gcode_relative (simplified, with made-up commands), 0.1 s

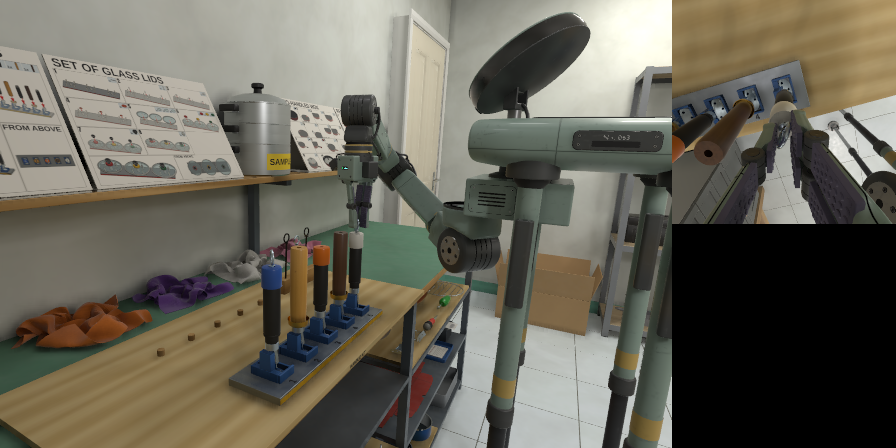R 454 149 254, -2 0 -100, -28 -96 0, 12. Base. Camera 51 986 427, 47 -86 -19, -87 -48 3

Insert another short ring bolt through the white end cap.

G91 G1 X0.3 Y-0.5 Z0.1 A-0.1 B-0.5 C-9.0 S9.0
